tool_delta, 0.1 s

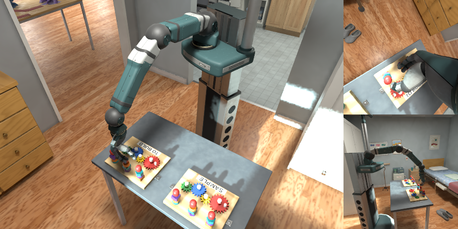R -206 869 667, 57 80 -20, -75 60 27, 46, tips 15 16 124, 22 77 125, 4 77 125. Base. Camera 1020, -1 67 74, 100 2 0

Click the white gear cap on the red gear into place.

R508497518499475466501t500500500i500500500m500500500 B500500500
